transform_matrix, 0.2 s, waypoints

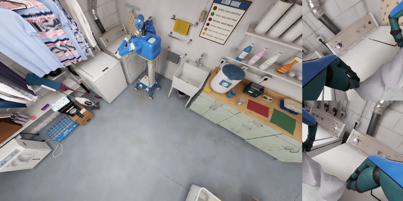R 471 -144 1114, 0 29 -96, 100 9 3, 0, tips 12 41 125, 18 47 124, 5 47 125. L 473 34 1116, 1 -18 -98, -100 8 -2, 0, tips 14 -42 125, 22 -50 125, 3 -46 125. Base. Camera -995 1319 2350, 27 -40 -88, -82 -57 1
right matrix: -0.096 0.995 0.001 0.471 0.951 0.092 0.294 -0.144 0.292 0.029 -0.956 1.114; gripper: 0.000; thumb: 0.012 0.041 0.125; index: 0.018 0.047 0.124; middle: 0.005 0.047 0.125
left matrix: -0.085 -0.996 0.007 0.473 -0.981 0.082 -0.178 0.034 0.176 -0.022 -0.984 1.116; gripper: 0.000; thumb: 0.014 -0.042 0.125; index: 0.022 -0.050 0.125; middle: 0.003 -0.046 0.125
base: 0.000 0.000 0.000

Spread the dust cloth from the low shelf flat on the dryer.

right matrix: -0.095 0.995 -0.002 0.439 0.951 0.091 0.294 -0.143 0.293 0.026 -0.956 1.086; thumb: 0.017 0.064 0.116; index: 0.020 0.034 0.119; middle: 0.005 0.042 0.122
left matrix: -0.084 -0.996 0.005 0.441 -0.981 0.081 -0.178 0.035 0.177 -0.020 -0.984 1.088; thumb: 0.018 -0.065 0.116; index: 0.019 -0.035 0.119; middle: 0.004 -0.041 0.121
